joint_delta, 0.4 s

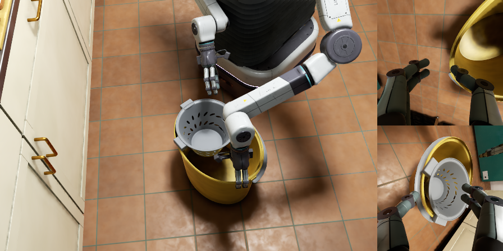R joints 26 13 -67 97 -7 -41 37, 458 149 370, 37 59 -72, 68 36 64, 84, tips 0 -51 146, 12 50 147, -12 50 147. L joints 53 47 -51 83 37 -67 82, 675 456 353, 15 19 -97, -63 -74 -24, 41, tips 0 29 145, 12 -29 147, -12 -29 147. Torso joints 23. Camera 1177 786 1645, -35 -40 -85, -69 72 -5

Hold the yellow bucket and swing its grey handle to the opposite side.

R500498501489500510500498t500503500i500497500m500497500 L497493498491495506501498t500497500i500503500m500503500
